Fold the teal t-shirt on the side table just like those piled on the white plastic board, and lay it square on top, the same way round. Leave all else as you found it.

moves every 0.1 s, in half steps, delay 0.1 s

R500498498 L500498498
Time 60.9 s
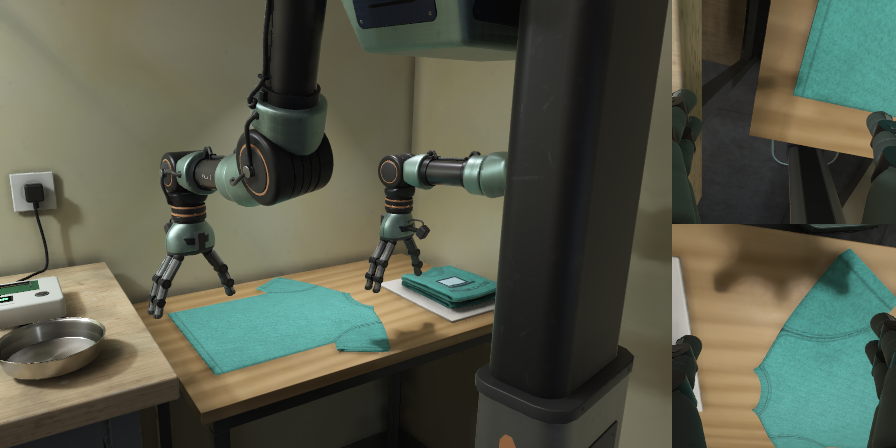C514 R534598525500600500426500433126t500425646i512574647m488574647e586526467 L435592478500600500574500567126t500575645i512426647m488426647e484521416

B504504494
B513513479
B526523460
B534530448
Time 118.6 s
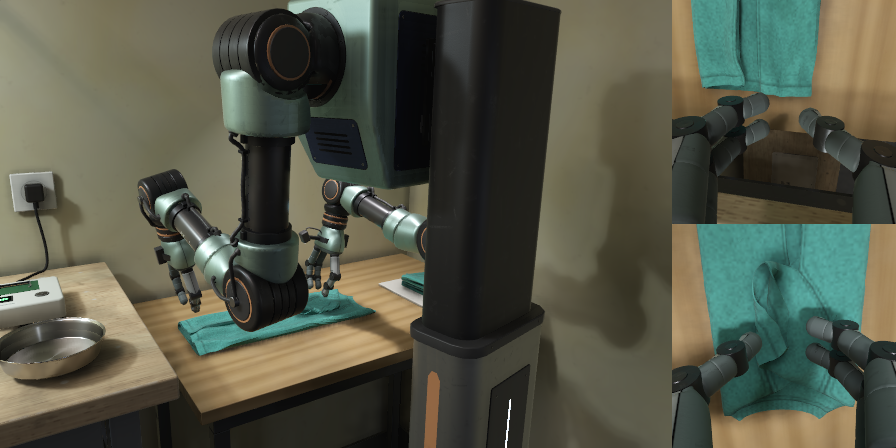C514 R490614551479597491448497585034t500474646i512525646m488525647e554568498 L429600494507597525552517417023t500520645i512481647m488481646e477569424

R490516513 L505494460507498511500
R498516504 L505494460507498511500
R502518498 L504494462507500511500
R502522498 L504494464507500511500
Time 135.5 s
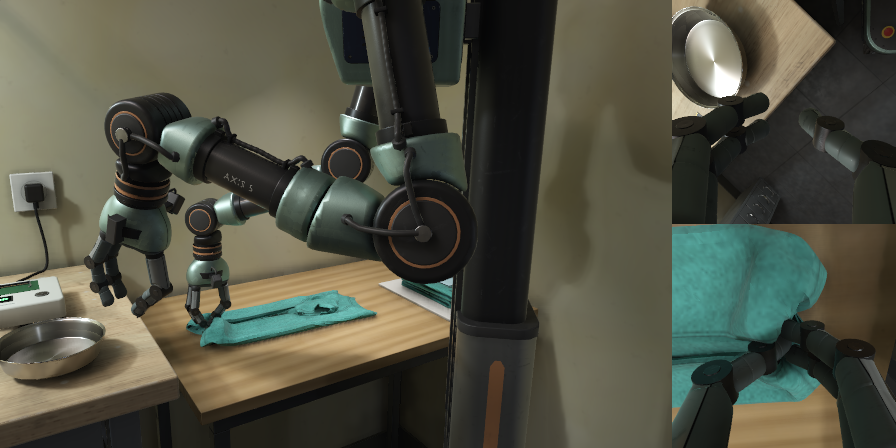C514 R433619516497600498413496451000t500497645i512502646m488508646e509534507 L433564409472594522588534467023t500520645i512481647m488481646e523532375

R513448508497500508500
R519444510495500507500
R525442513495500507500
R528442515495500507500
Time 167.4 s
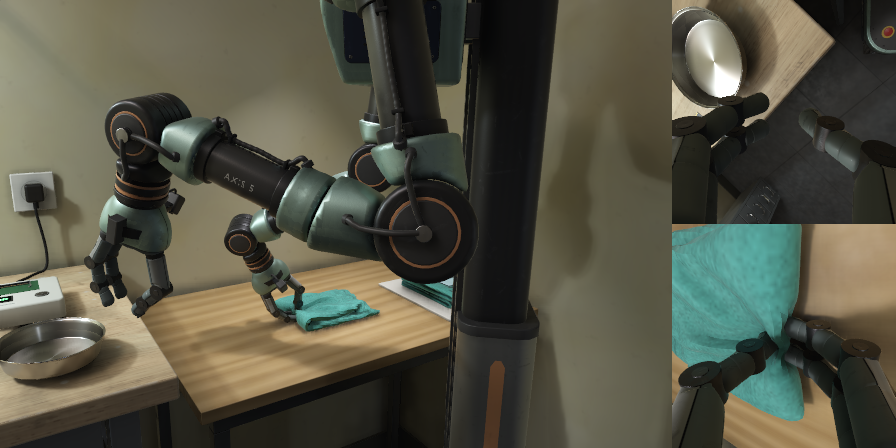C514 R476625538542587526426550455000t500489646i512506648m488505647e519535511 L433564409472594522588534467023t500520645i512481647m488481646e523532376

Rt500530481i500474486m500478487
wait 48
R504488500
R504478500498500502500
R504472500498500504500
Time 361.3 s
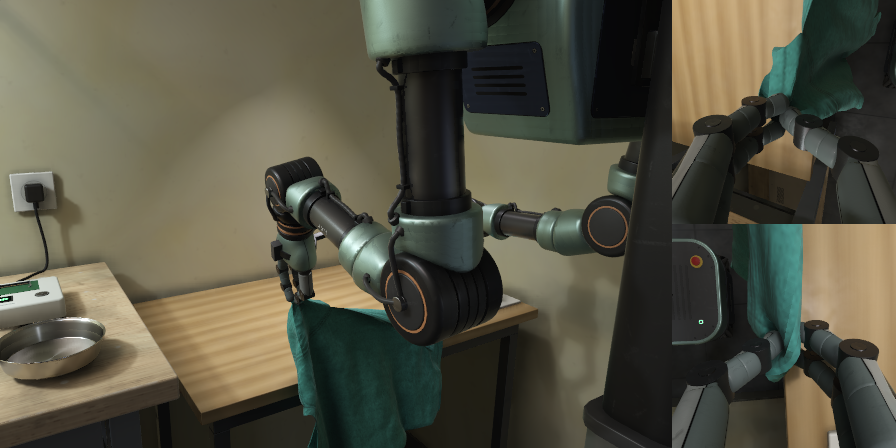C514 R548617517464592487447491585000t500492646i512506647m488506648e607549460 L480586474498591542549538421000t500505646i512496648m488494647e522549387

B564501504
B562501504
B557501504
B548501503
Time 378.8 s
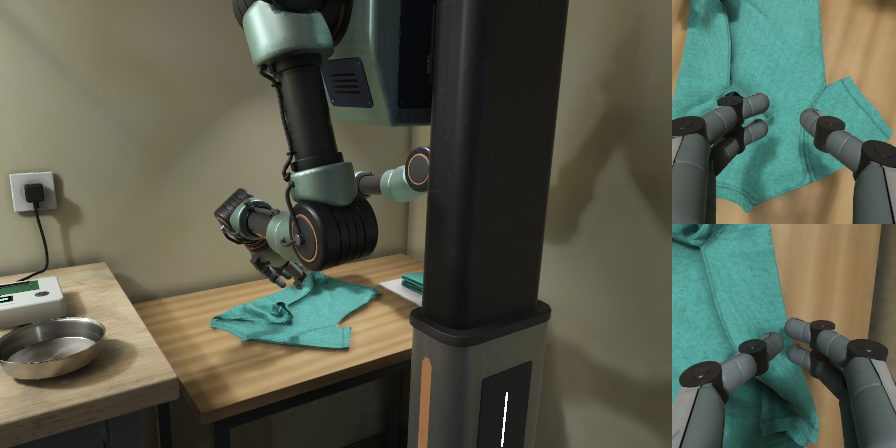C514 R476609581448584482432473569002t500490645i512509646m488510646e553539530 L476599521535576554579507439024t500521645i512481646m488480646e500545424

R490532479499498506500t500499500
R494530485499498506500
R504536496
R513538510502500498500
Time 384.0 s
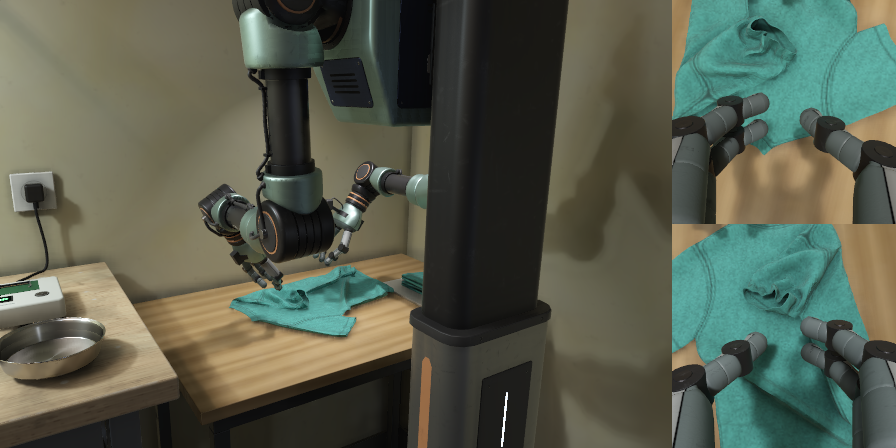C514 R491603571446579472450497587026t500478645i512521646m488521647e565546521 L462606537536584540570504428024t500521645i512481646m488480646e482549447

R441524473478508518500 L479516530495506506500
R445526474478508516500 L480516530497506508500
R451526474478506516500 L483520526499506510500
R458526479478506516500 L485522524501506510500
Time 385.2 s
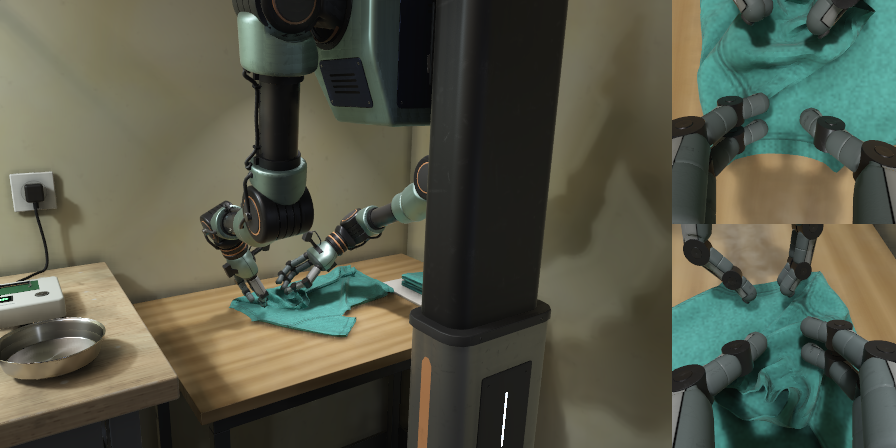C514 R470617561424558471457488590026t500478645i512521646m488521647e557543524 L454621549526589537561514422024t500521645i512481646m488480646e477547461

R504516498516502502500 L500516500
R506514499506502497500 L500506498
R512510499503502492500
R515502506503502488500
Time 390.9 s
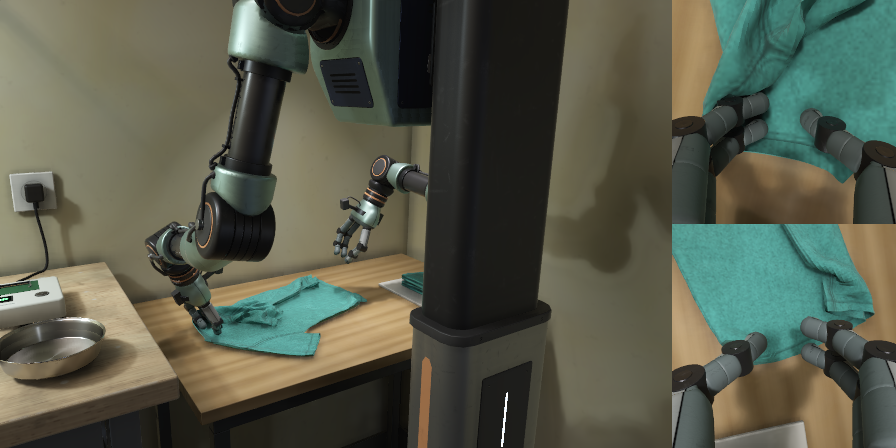C514 R507600575455589493457486589026t500478645i512521646m488521647e575549512 L431625519521590539570514430024t500521645i512481646m488480646e463547434

L492494485500498502500
R500498498 L499484490
L507462493t500501501
L513440491t500499500
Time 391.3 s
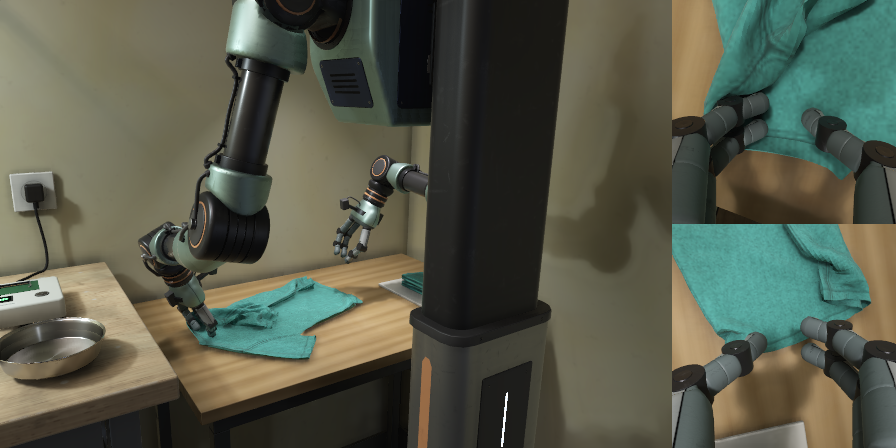C514 R507600575455589493457486589026t500478645i512521646m488521647e575549512 L430623516520590539571515431026t500523646i512481646m488480646e463547430

L526424487
L540418480t500498499
L555422476
L563428475
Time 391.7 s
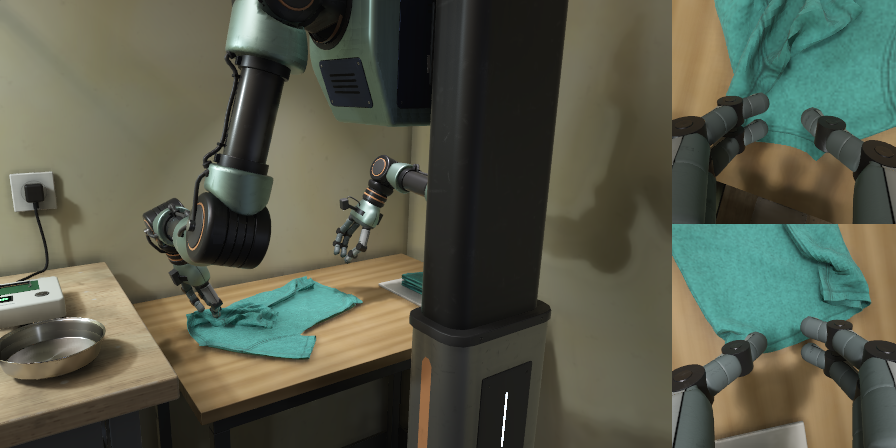C514 R507600575455589493457486589026t500478645i512521646m488521647e575549511 L436608513519590539571515431024t500522646i512481646m488480646e466546421

L567442475
L561458479
L540478486
hold
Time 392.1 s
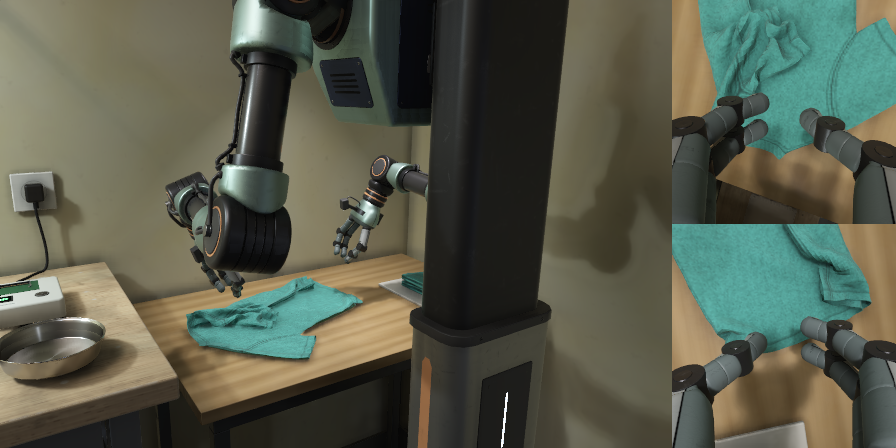C514 R507600575455589493457486589026t500478645i512521646m488521647e575549512 L447598509519590539571515431024t500521645i512481646m488480646e473545416

hold
L500500500
B500499501
B498492510
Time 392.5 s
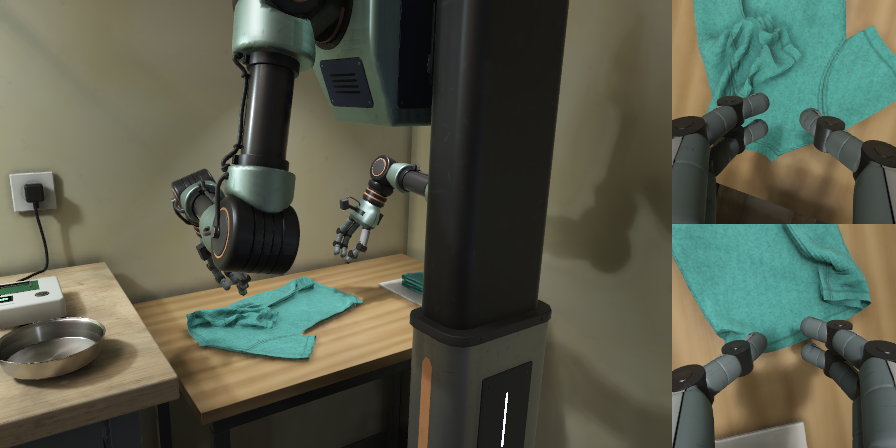C514 R507600575455589493457486589026t500478645i512521646m488521647e575549512 L449597509520590539571515431024t500521645i512481646m488480646e474545415

B495480526
B492466544
B490455558
B489448566
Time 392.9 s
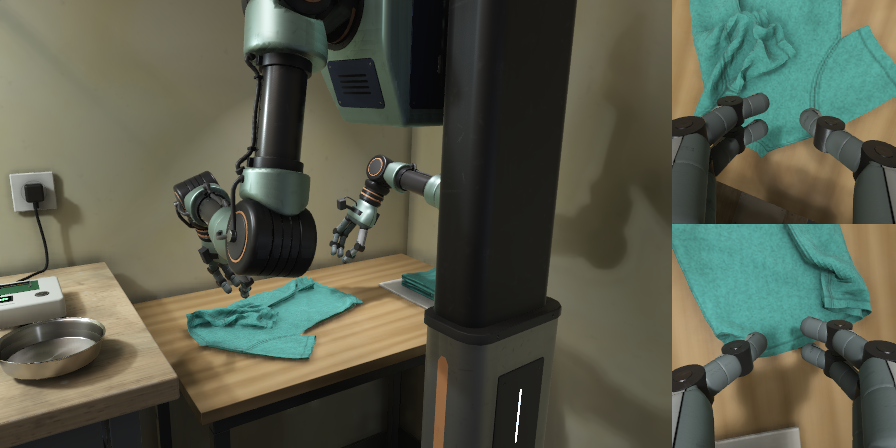C514 R505600574456589489449486585026t500478645i512521646m488521647e581549519 L453597504517590541576514437024t500521645i512481646m488480646e491545413

B489448566
R500500500 B490455559
B492465547
B495478531
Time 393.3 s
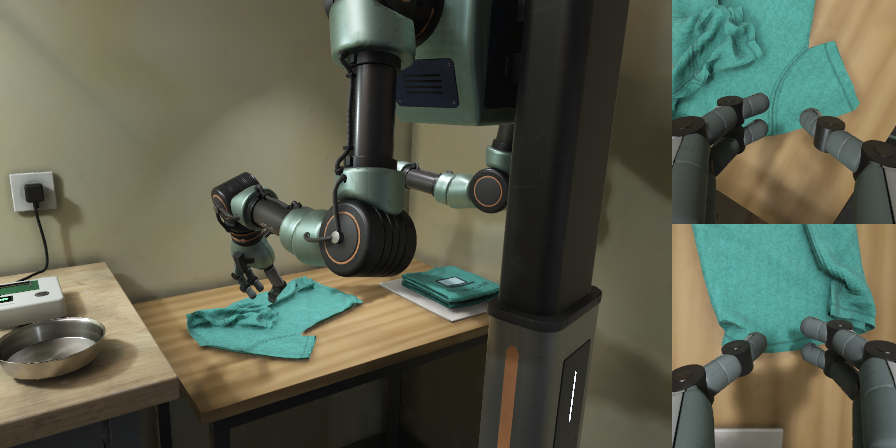C514 R505600574458589481435485575026t500478645i512521646m488521647e588549533 L467596496508590543586515452024t500521645i512481646m488480646e517545412

hold
hold
hold
hold
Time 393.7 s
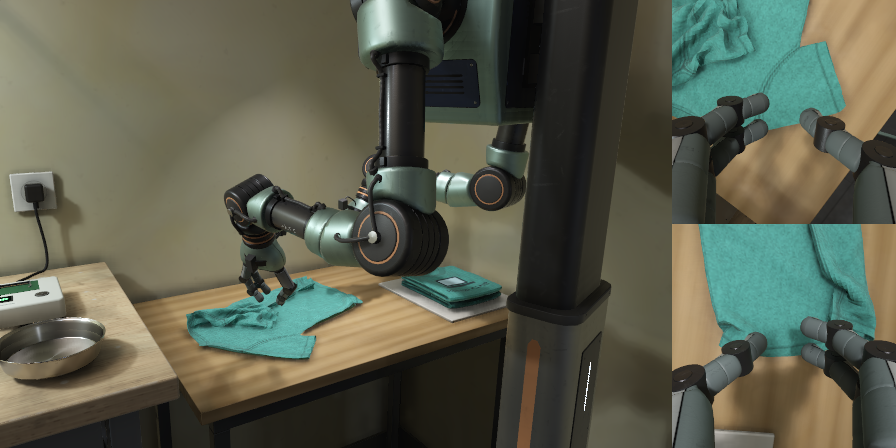C514 R504600574459589479432486572026t500478645i512521646m488521647e588549534 L468597494507590543588515455024t500521645i512481646m488480646e520545412

hold
hold
hold
hold
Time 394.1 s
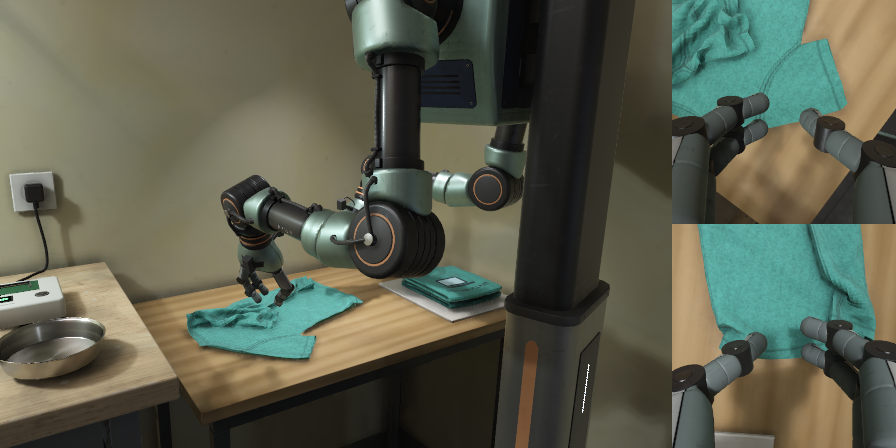C514 R504600574459589479432486572026t500478645i512521646m488521647e588549534 L468597494507590544588515455024t500521645i512481646m488480646e520545412

hold
hold
R502506498e500506500 L502506498e500508500
R502520498e500522500 L502520500e500522500
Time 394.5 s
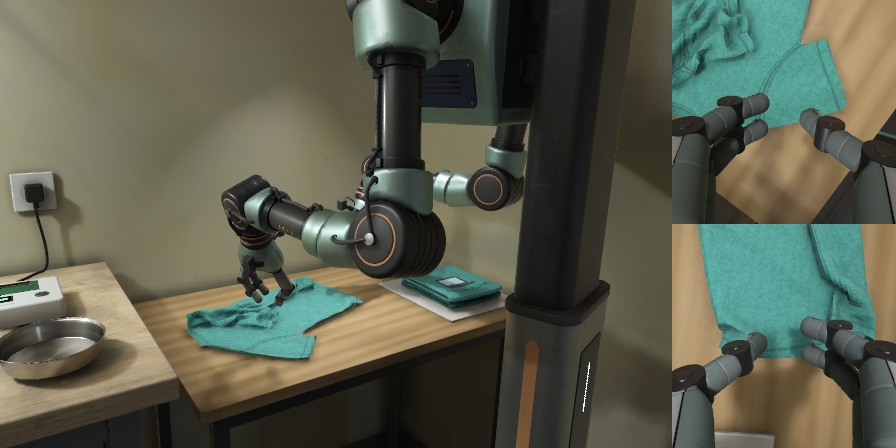C514 R504600574459589480432486572026t500478645i512521646m488521647e588549534 L468597494507590544588515455024t500521645i512481646m488480646e520546412

R502536498e500538500 L502536500e500538500
R502542500e500544502 L502542500e500546500
R500538500e500542502 L502538498e500542500
R502524500e500530500 L502524498e500530500
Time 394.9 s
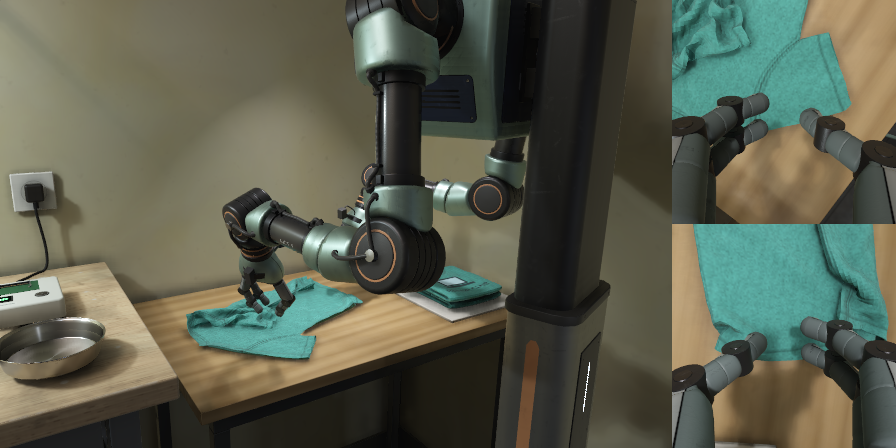C514 R504607574459589479432486572026t500478645i512521646m488521647e588555534 L468604494507590544588515455024t500521645i512481646m488480646e520552412

hold
hold
hold
hold
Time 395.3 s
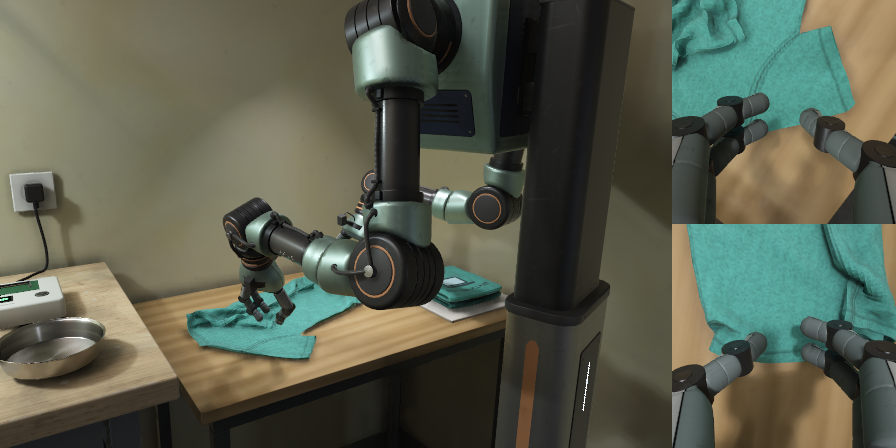C514 R504610574459589480432485572026t500478645i512521646m488521647e588559534 L468607494507590543588515455024t500521645i512481646m488480646e520555412

L500500500
R496500502t500501500i500499500m500499500 L498500504t500506500i500493500m500494500
R489498505500498498500t500507498i500495499m500495499 L490498515500502500500
R483498506t500502500i500499500m500498500 L483498524500504500500
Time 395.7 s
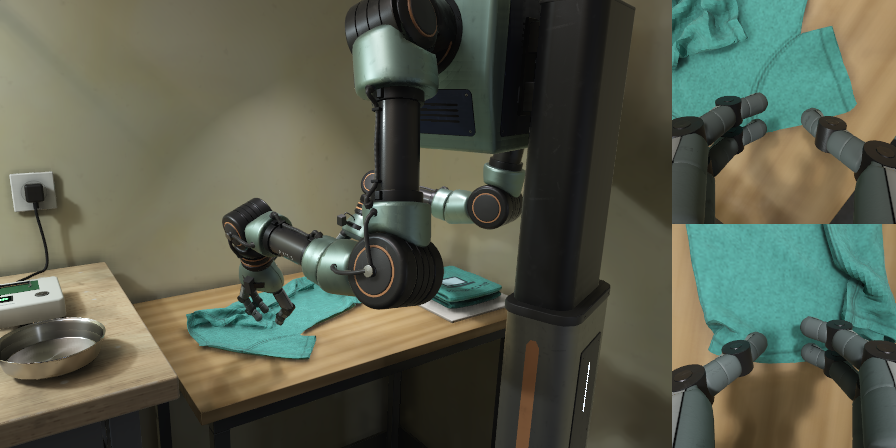C514 R503610574460589479432486572023t500480645i512520646m488520646e587559535 L467607495507590544588515455032t500525645i512476646m488476646e519556414

R477500509502498496500t500508497i500494498m500494498 L478498534498506500500
R472500513502498496500t500500501i500499500m500499500 L474498537498508500500
R470498513502496496500t500505499i500496499m500495499 L471498543500508500500
R468498513502496496500t500496502i500502501m500502501 L469500545500508498500
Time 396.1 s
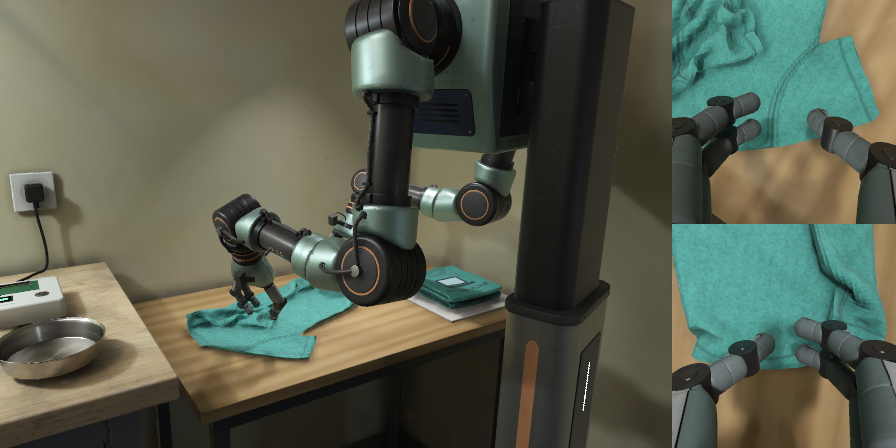C514 R498610576462590480431487571015t500484644i512516645m488516646e582558536 L463607502510590542586514451036t500527645i512474646m488474646e516558421

R466498514504496496500t500497501i500502501 L469498547498508498500
R466498516504496496500 L466498549498508500500
R464498516502496496500 L464498550498508500500
R464498516503496494500 L464498550498508500500
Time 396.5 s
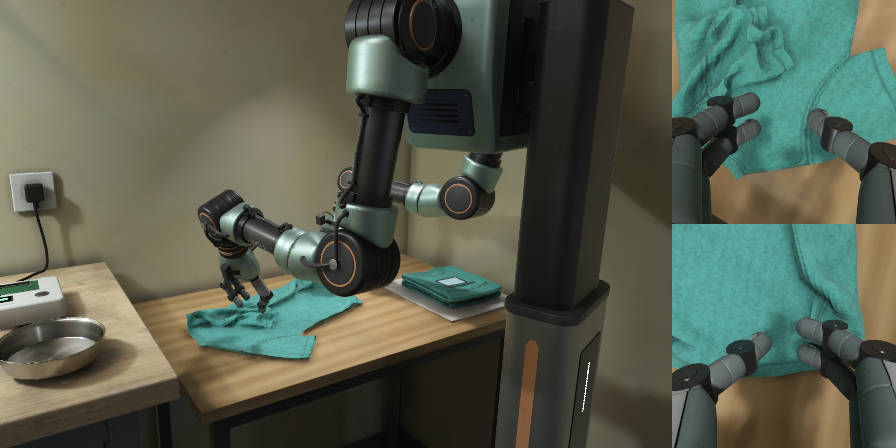C514 R490610580466592481428487568019t500481645i512518646m488518646e572555540 L455607513514590541583512445036t500527645i512474646m488474646e507559437

R464498516503496494500 L464496550500508500500
R466498514502496496500 L468498549500508500500
R468498513502496496500 L469498545498508500500
R470498513504498496500 L471498543498506500500
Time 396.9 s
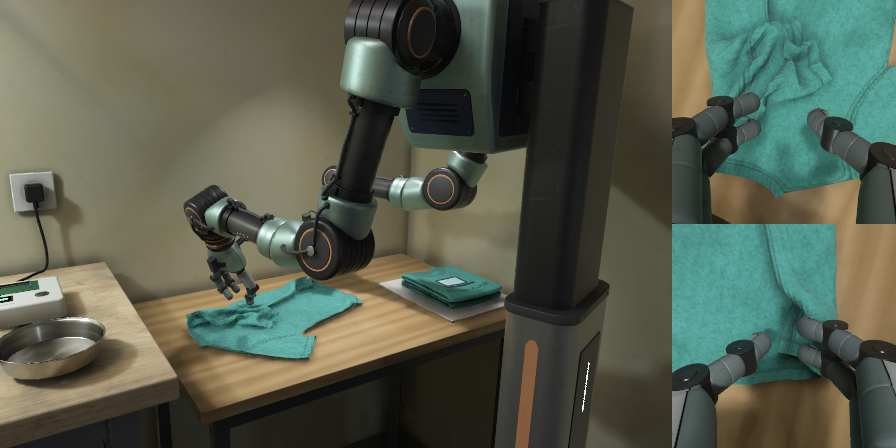C514 R483611583470593481425489566019t500481645i512518646m488518646e563551545 L447607523517591539579511440036t500527645i512474646m488474646e499556449

R472498513504498496500 L473496539500506500500
R477498511502498496500 L476498535500506500500
R479498510 L479498530500506500500
R485498506502498498500 L485498522
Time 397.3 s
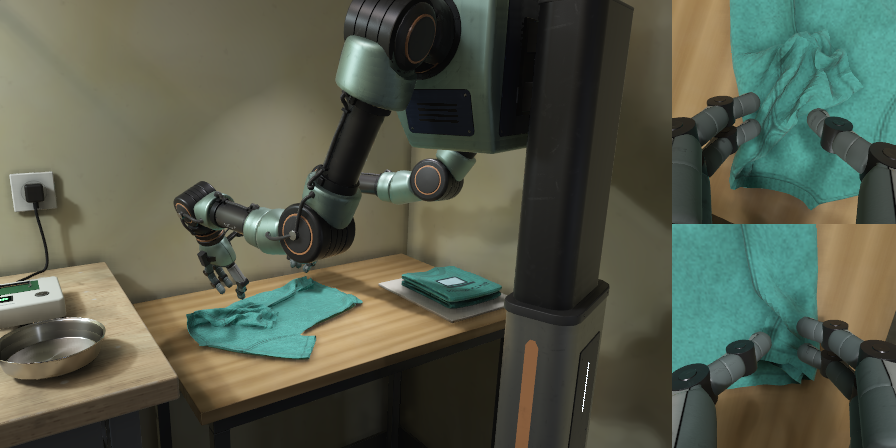C514 R478611585472594482424490565019t500481645i512518646m488518646e558547548 L442607530519591538577510437036t500527645i512474646m488474646e493553456

L493496511
R500496498
hold
hold
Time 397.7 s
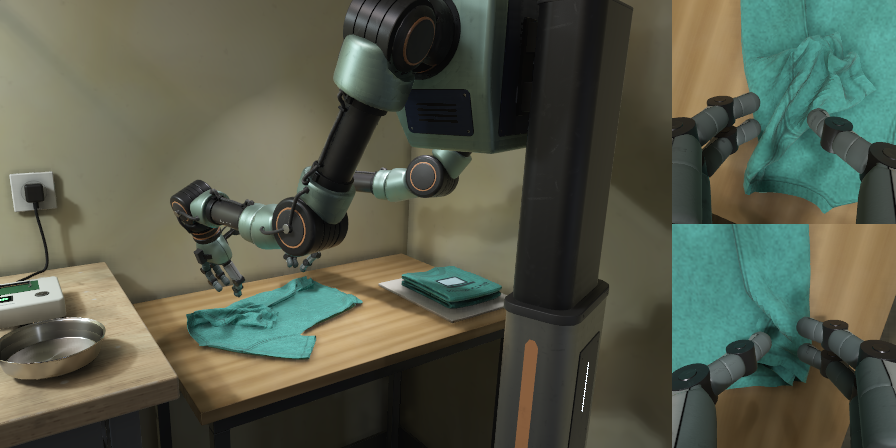C514 R476611586473595483424490564019t500481645i512518646m488518646e556546549 L440607532519591538576511436036t500527645i512474646m488474646e491552459

hold
R505500493496500502500t500496500i500504500m500504500 L502500498500500502500t500497500i500502500m500503500
R508500485492500503500t500488500i500512500m500512500 L502502500t500489500i500511500m500511500
R513500477490500503500 L504502500498500504500t500488500m500511500
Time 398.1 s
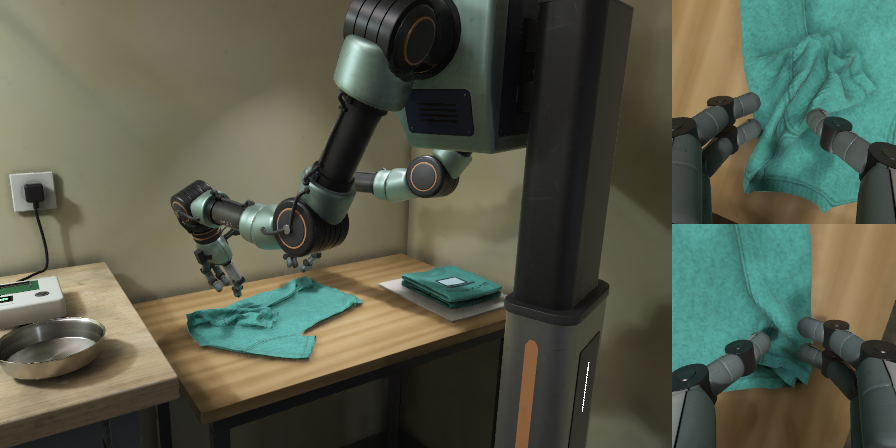C514 R476611585472594480424491564028t500477645i512522646m488522646e557546549 L440607532518591538576511436030t500523645i512476646m488477646e491552459

R513498473488500503500t500492500 L504502500497500506500t500489500i500511500m500512500
R516498470488500503500 L504504498499500506500t500497499i500502499m500503499
R516498468485498504500 L504506500499500506500t500488495i500509497m500509497
R514500463483498504500 L502506500499498506500t500499500i500502500m500501500
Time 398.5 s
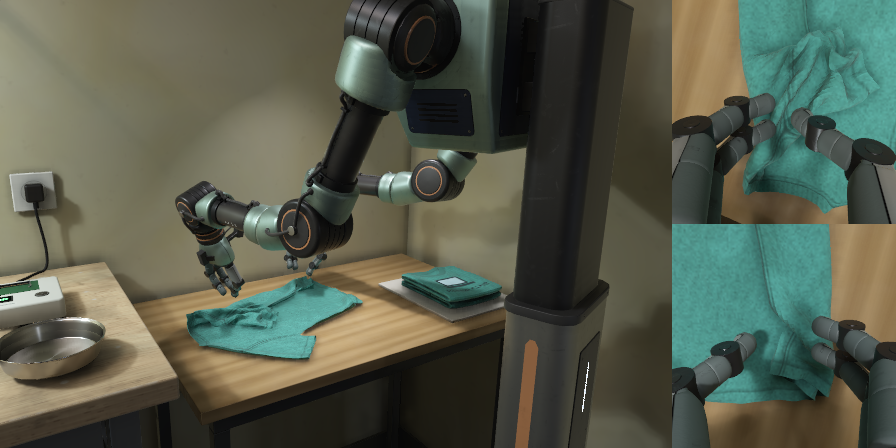C514 R479611579471592473424494565043t500469645i512529646m488530646e559548547 L441608532515592537576513436011t500514645i512485646m488487646e493552459

R514500463483500504500 L502506500499498506500t500492497i500506498m500507498
R516500462483500504500 L502508500499500506500t500487494i500511496m500511496
R517502458483500506500 L504508500499500508500t500502501i500499501m500499501
R515502455483500506500 L504510498499500508500t500498500i500502500m500502500
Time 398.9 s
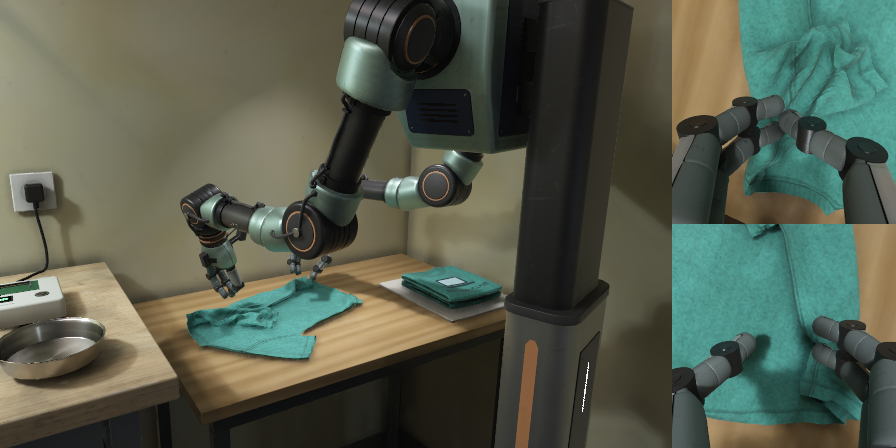C514 R482611571468586461424500565043t500469645i512530646m488530646e564551545 L441610533510593536576516437000t500504641i512493643m488494644e495553459

R513504453485498506500 L504512498497498508500t500508504i500496503m500495503
R511504453491498511500 L502512500497498506500t500506503
R509506453496500516500 L502512500499498506500i500497502
R511510453498500518500 L502514498500500504500
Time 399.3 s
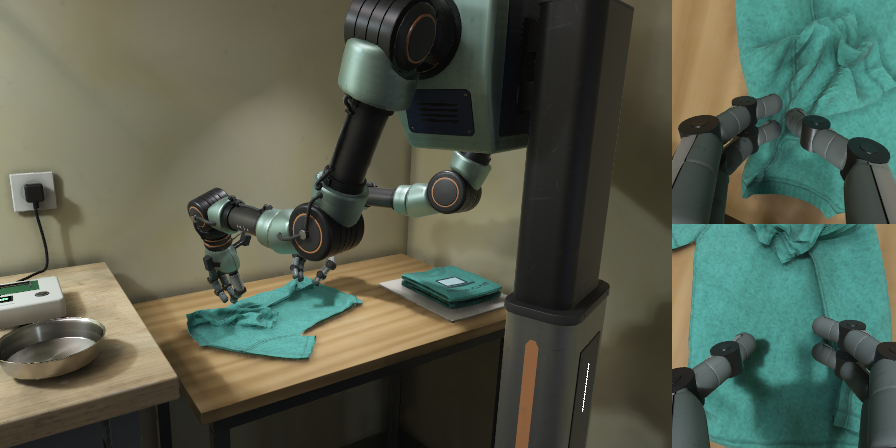C514 R484612561462581455423499564043t500469645i512530646m488530646e569554538 L441613533506594535576519437004t500511645i512490646m488490647e497554460

R509514459500500518500 L502516498500500504500
R508522467500498518500 L502516498
R505528474500498516500 L502516500
R504532482500500514500 L502516500
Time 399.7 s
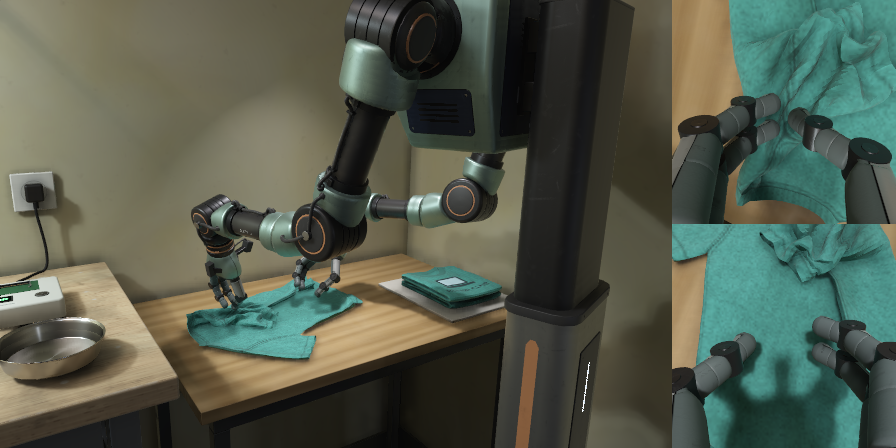C514 R485617554452575455423490563043t500469645i512530646m488530646e574556532 L441617533504594534575520437006t500512645i512489647m488490647e498554460

R503536488501500512500 L500514500
R503536494499500508500 L500512498
R502534496 L502510498
R502520498 L502512498
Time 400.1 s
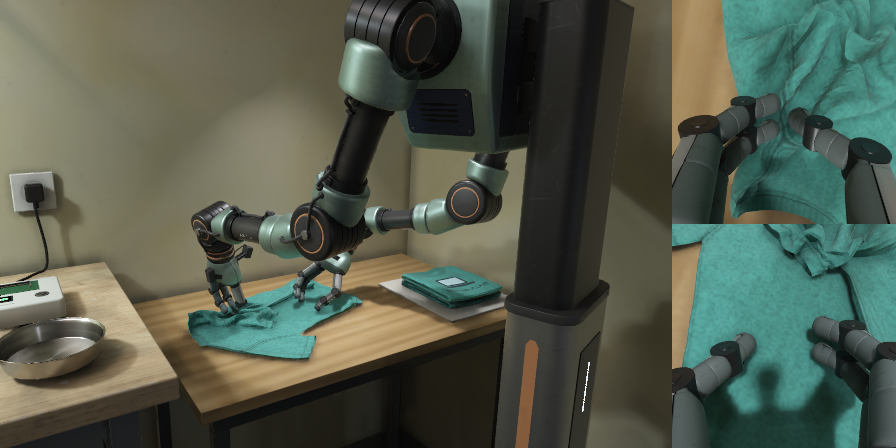C514 R485624552448572454424486564043t500469645i512530646m488530646e576557533 L441620533504594534575520437006t500512645i512489647m488490647e498553460

R502506500 L502514500
L496514500
L492508503
L487504507
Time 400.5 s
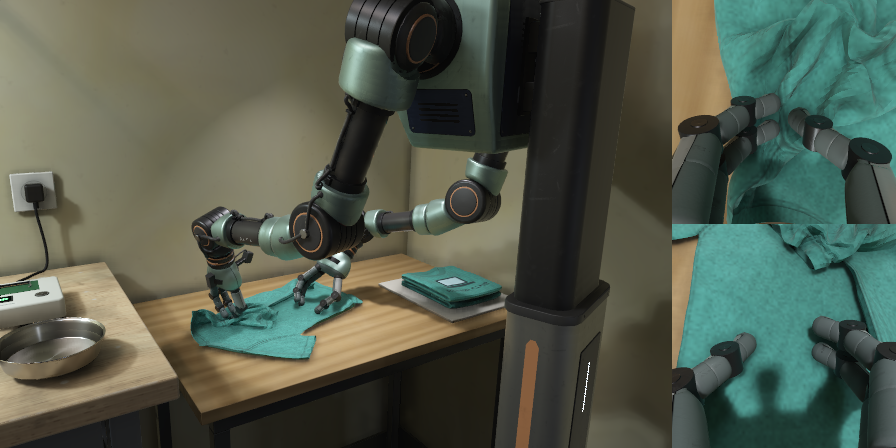C514 R485625552448572454424486564043t500469645i512530646m488530646e575557533 L440623533504594534575520437006t500512645i512489647m488490647e496553461

L485500508
L483500508
Rt500499500 L479500510
L477500509
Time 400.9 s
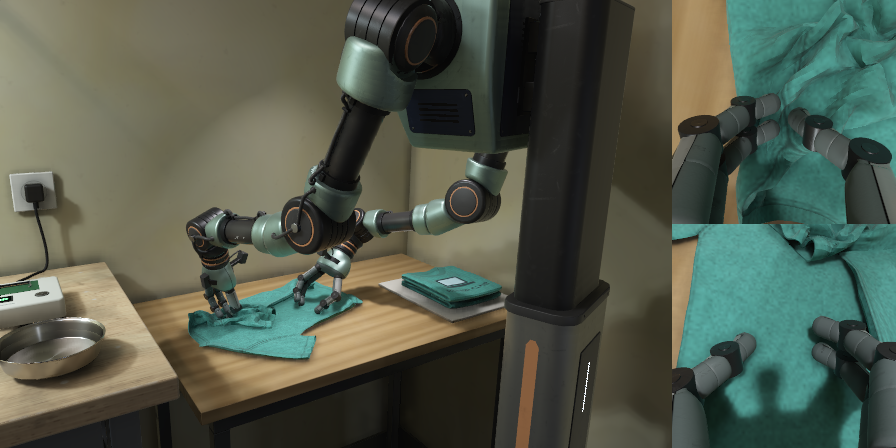C514 R485625552448572454424486564043t500469645i512530646m488530646e575557533 L437623534504594534575520437006t500512645i512489647m488490647e494551462

Rt500499501 L475500509m500499500
Rt500499501 L475500509
L475500509
L475500509
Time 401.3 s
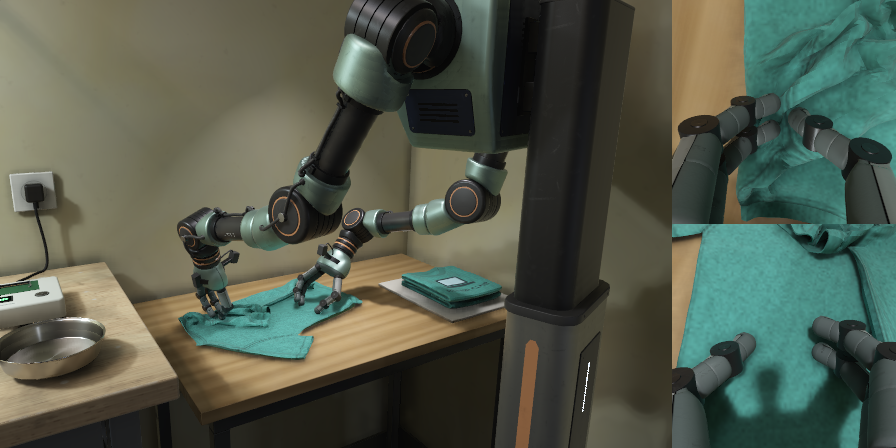C514 R485625552448572454424486564044t500469646i512530646m488530646e575557533 L432624537504594535575520437005t500512645i512489647m488490646e488548466

L477500509
L479498508m500498501
L481498506
L485496506m500497501
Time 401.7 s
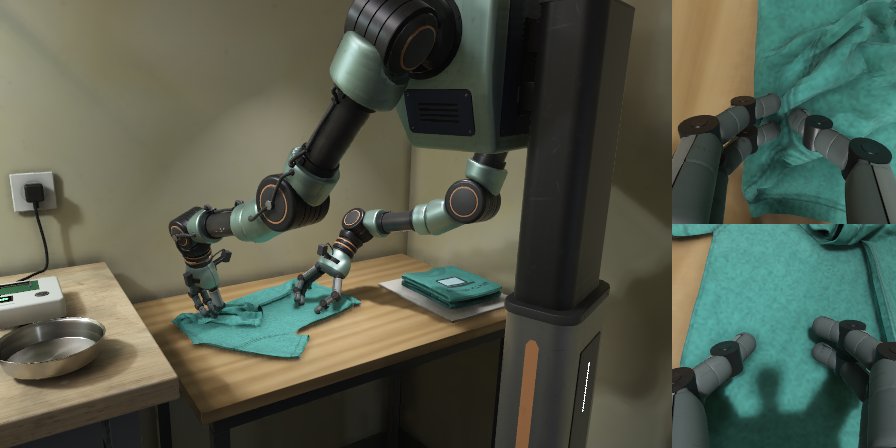C514 R485625552448572454424486564044t500469646i512530646m488530646e575557533 L427624538504594534575520437005t500512645i512489647m488490646e483544469

L489492505
L496482502
L498470502
Rt500499500 L504462500499500494500m500500501
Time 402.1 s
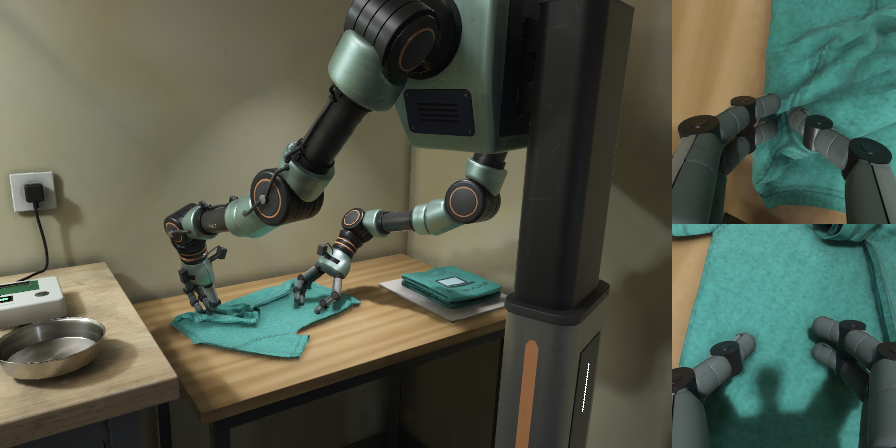C514 R485625552448572454424486564044t500469646i512530646m488530646e575557533 L425621539504594534575520437007t500512645i512489647m488488647e481542470

L510458499495502489500m500501500
L512456497495502487500
L517458496497500488500
L523462495501500490500
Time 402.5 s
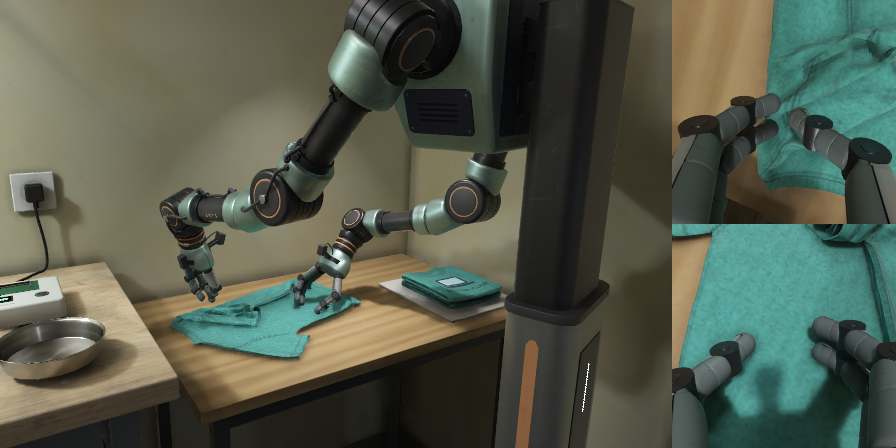C514 R485625552448572454424486564044t500469645i512530646m488530646e575557533 L427613539511594532576513436006t500512645i512489647m488488647e480542470

L531462493505502491500
L539464490507502493500
L537468490507502495500
L527478493
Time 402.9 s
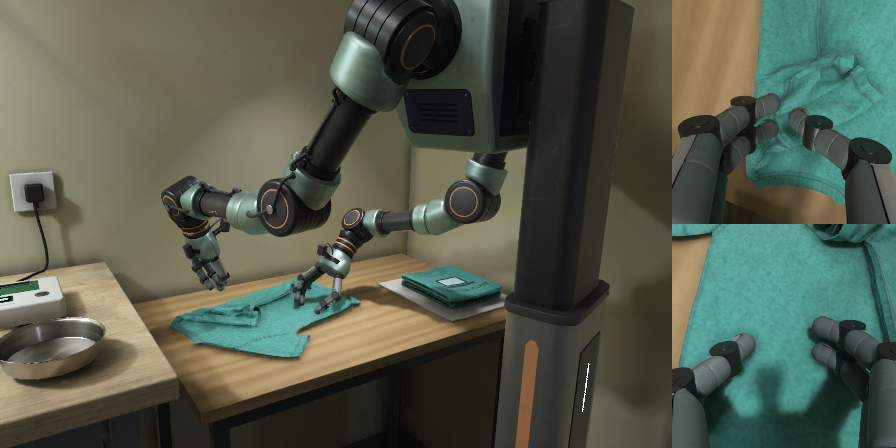C514 R485625552448572454424486564044t500469645i512530646m488530646e575557533 L434605537517592536576511436006t500512645i512489647m488488647e485547465

L510490499500500498500
hold
hold
L502500498
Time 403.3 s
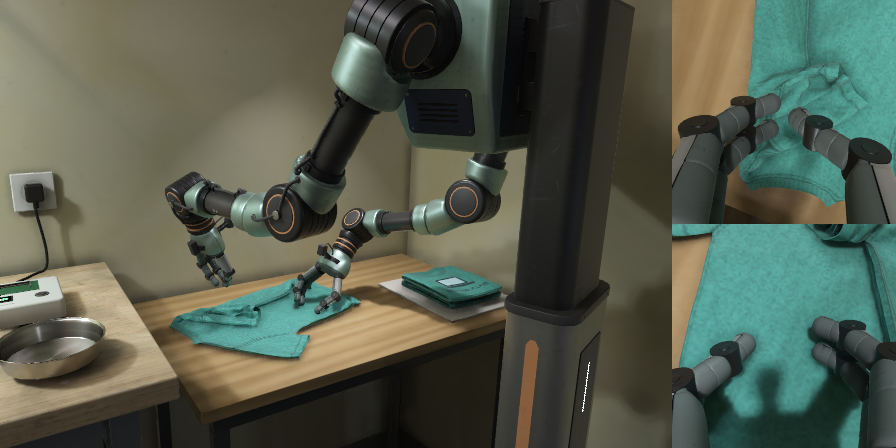C514 R485625552448572454424486564044t500469645i512530646m488530646e575557533 L435604537517592536576510436006t500512645i512489647m488488647e486547465

Rt500499501
R504498500t500504500i500495500m500495500 L507498493t500508500i500491500m500492500
R508488503t500505500 L514494485500500498500t500511500i500489500m500490500
R510478503t500505500 L523494478m500491500
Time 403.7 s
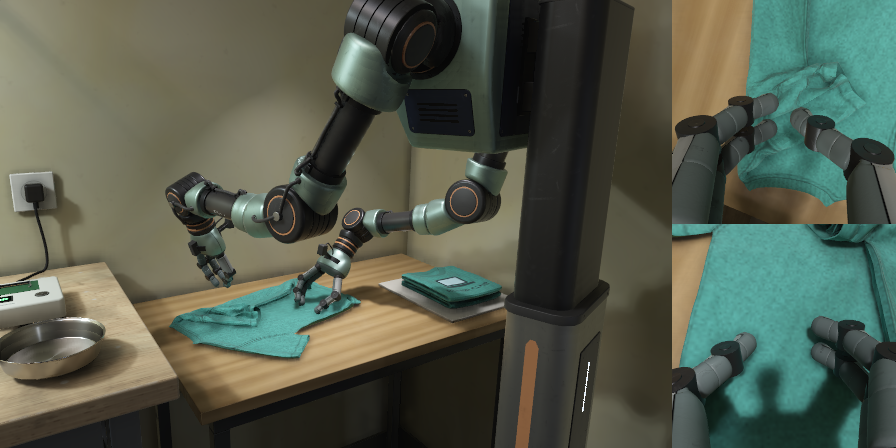C514 R485624553448572454424486564038t500472646i512527646m488527646e576557533 L436604536518592536576510436018t500518646i512483647m488483647e487548464

R512468503t500501500i500499500m500499500 L529492471500502498500
R512466503502500498500t500511497i500492498m500492498 L534492468
R513466506502500496500t500502500i500498500m500498500 L536492464498502498500
R513468506503502494500t500507498i500495499m500495499 L539494462
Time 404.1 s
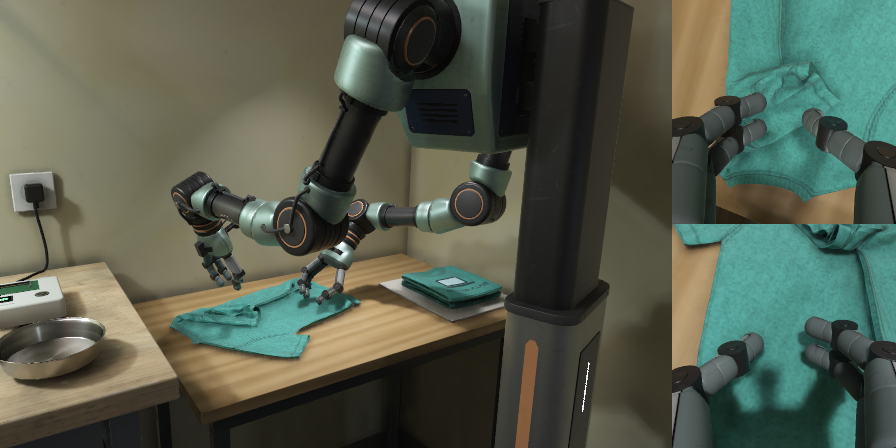C514 R488618554449573455424486564025t500479644i512521645m488521645e578558531 L443603530519591535576509435027t500523645i512478647m488479647e492552458

R517470506505504493500t500497501i500502501m500501501 L541494460498502496500
R519472506505504491500m500501501 L543496459498502496500
R521476506505502489500i500502501m500502501 L543496457498502496500
R523480507506502487500 L545498457498502498500
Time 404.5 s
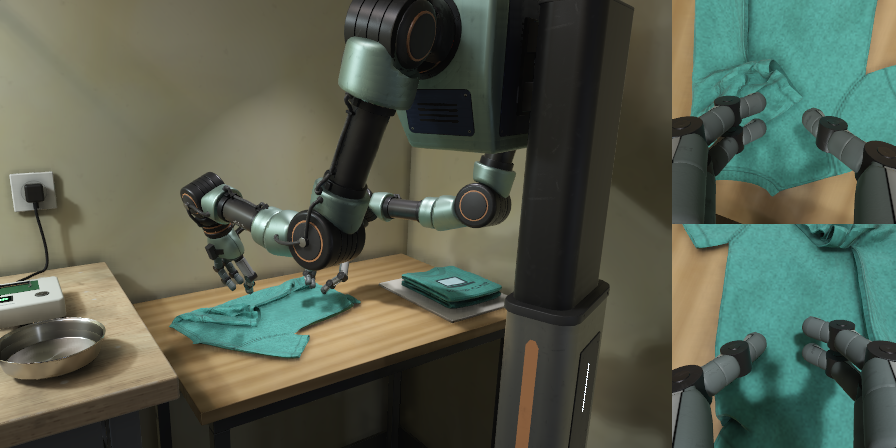C514 R491613555452577458425488565028t500477645i512522646m488522646e580558529 L450602523522591534575507434028t500523645i512478647m488478647e497555452

R524484505505504489500 L543502459496502498500
R526488505505504489500 L545506459496502500500
R528492505505504489500 L543508459494500501500
R529496507506504487500 L543510459494500503500
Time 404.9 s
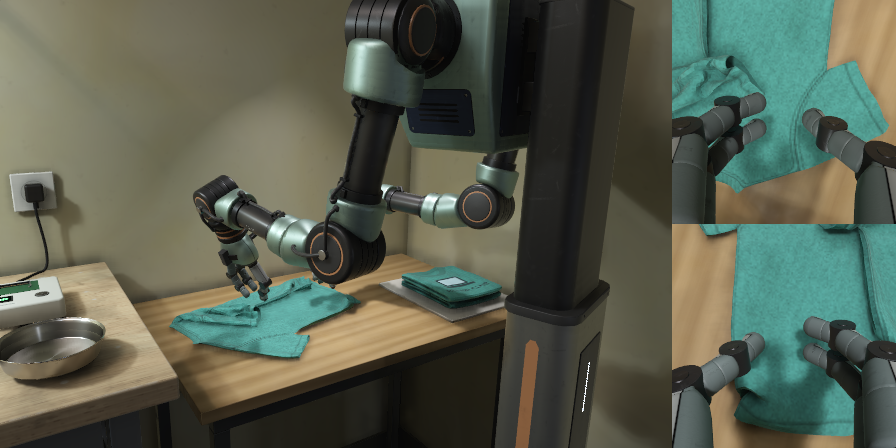C514 R497610557459583463426493567030t500476645i512523647m488523647e582558527 L460603513522592531575504434028t500523645i512478647m488478647e507559443

R530498505505504489500 L541512462494500503500
R530500505505502489500 L541516462492500501500
R528504505505502489500 L538516466492500501500
R527506507505502489500 L536516466494500503500
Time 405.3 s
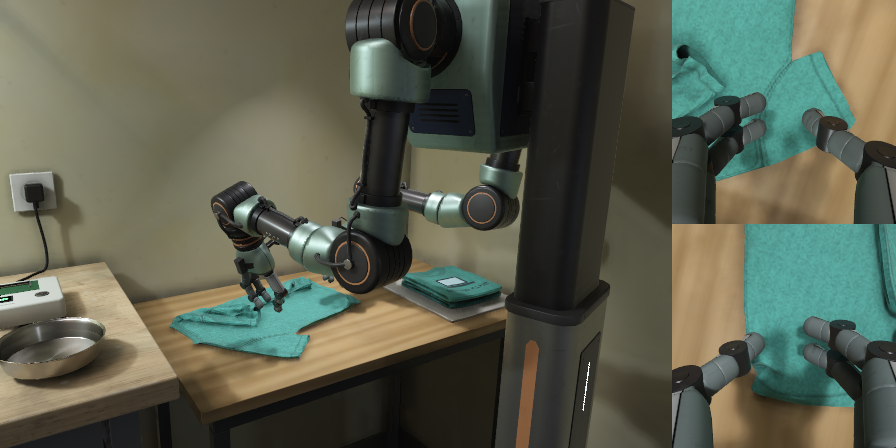C514 R502611558465588468427496568030t500476645i512523647m488523647e583559526 L468607506521594527575502434028t500523645i512478647m488478647e516559439

R528506505505504491500 L534516468494500503500
R526506505505504491500 L534516470494500501500
R524506503505502491500 L529516473496500502500
R520506502503502492500 L525514477496500502500
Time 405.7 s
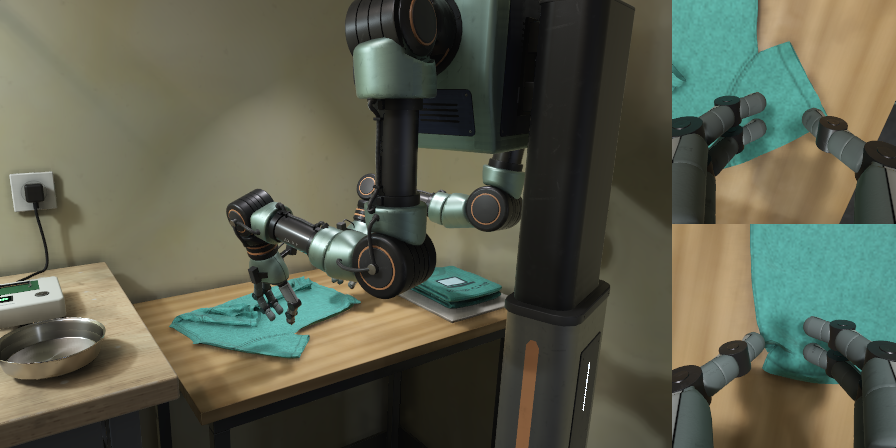C514 R507612560470591471428498570030t500476645i512523647m488523647e585559525 L474610500520595523575501433028t500523645i512478647m488478647e522559436

R520506502503502492500 L523512478496500502500
R514504502 L518508486496500502500
R508500501 L509504493
hold
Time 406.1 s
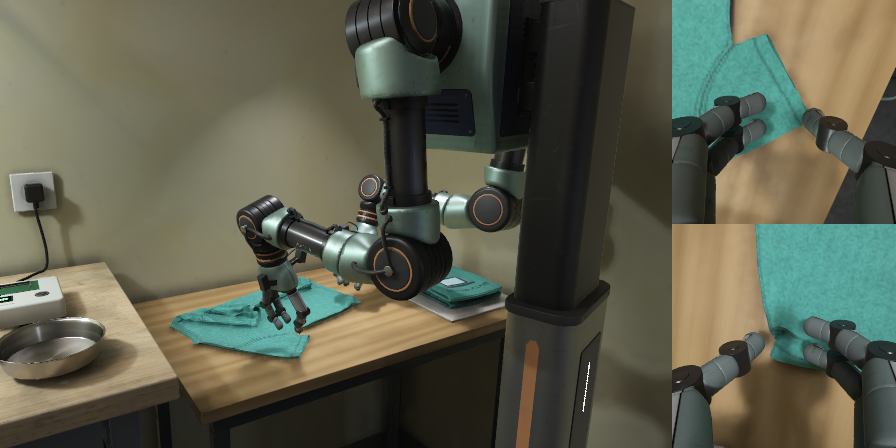C514 R510613560474593473429500570030t500476645i512523647m488523647e586559524 L478612497518596521575500434028t500523645i512478647m488478647e528559433

hold
hold
hold
R502504498502500500500 L504504498500498502500
R502510498504500500500 L506512499502496504500
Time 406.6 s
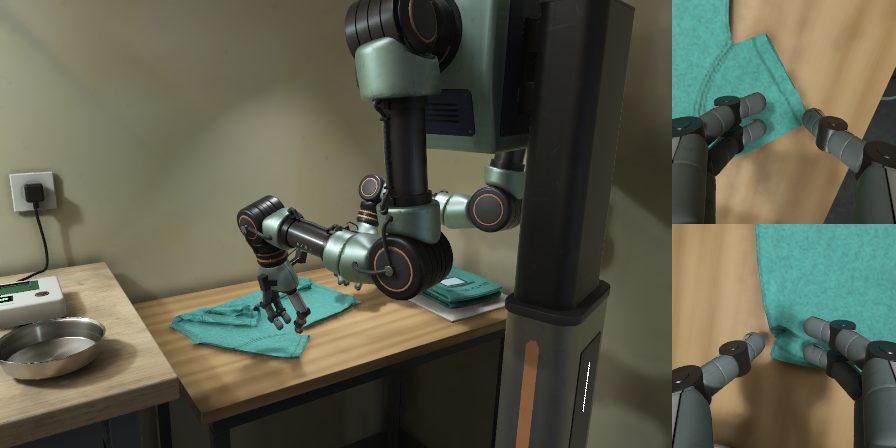C514 R510614560474593473429500570030t500476645i512523647m488523647e586559524 L478613497518596520575500434028t500523645i512478647m488478647e528559433

R502516498506500501500 L508518501502496504500
R502518498508500503500 L506520501501494506500
R502520498508500503500 L508522501501494506500
R504522498508500503500 L508524499499492508500
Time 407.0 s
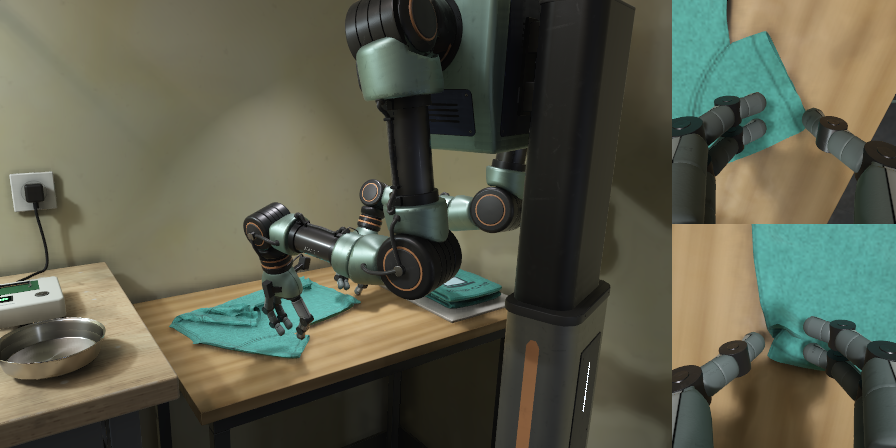C514 R511617560473593477429496570030t500476645i512523647m488523647e587559522 L479616497514597522577503436028t500523645i512478647m488478647e531558433

R504522498508500503500 L508524501499492508500
R502522498508500503500 L508524501501494508500
R502520498508500501500 L508522501501494506500
R502518498508502501500 L508520501501494506500
